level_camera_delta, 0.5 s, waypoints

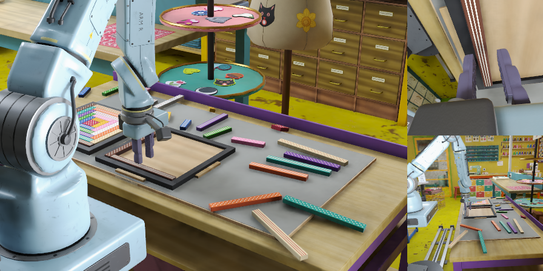R -142 583 1186, 0 100 0, 60 0 80, 25. Base. Camera 1352, 0 41 91, 100 1 0

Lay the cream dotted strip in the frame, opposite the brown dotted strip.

R682488539500504500500
